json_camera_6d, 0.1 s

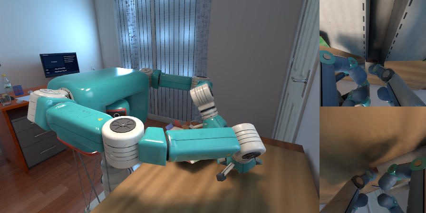R 269 202 564, 29 55 78, 9 -83 55, 6, tips 0 0 124, 20 0 91, 0 19 91, -19 0 91. L 234 155 602, 37 93 -2, -18 10 98, 6, tips 0 0 123, 20 0 91, 0 -20 91, -19 0 91. Base. Camera 1220, -3 -94 -34
{"right": {"position": [0.269, 0.202, 0.564], "rotation": [-0.953, 0.092, 0.290, 0.087, -0.832, 0.548], "gripper": 0.006, "thumb": [0.000, 0.000, 0.124], "index": [0.020, 0.000, 0.091], "middle": [0.000, 0.019, 0.091], "ring": [-0.019, 0.000, 0.091]}, "left": {"position": [0.234, 0.155, 0.602], "rotation": [-0.911, 0.359, -0.206, -0.183, 0.096, 0.978], "gripper": 0.006, "thumb": [0.000, 0.000, 0.123], "index": [0.020, 0.000, 0.091], "middle": [0.000, -0.020, 0.091], "ring": [-0.019, 0.000, 0.091]}, "base": [0.000, 0.000, 0.000]}

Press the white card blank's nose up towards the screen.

{"right": {"position": [0.272, 0.207, 0.557], "rotation": [-0.952, 0.118, 0.282, 0.066, -0.822, 0.566], "gripper": 0.006, "thumb": [0.000, 0.000, 0.124], "index": [0.019, 0.000, 0.092], "middle": [0.000, 0.019, 0.091], "ring": [-0.019, 0.000, 0.091]}, "left": {"position": [0.234, 0.160, 0.604], "rotation": [-0.912, 0.356, -0.204, -0.184, 0.089, 0.979], "gripper": 0.015, "thumb": [0.000, 0.009, 0.127], "index": [0.020, 0.000, 0.091], "middle": [0.000, -0.020, 0.092], "ring": [-0.019, 0.000, 0.091]}, "base": [0.000, 0.000, 0.000]}
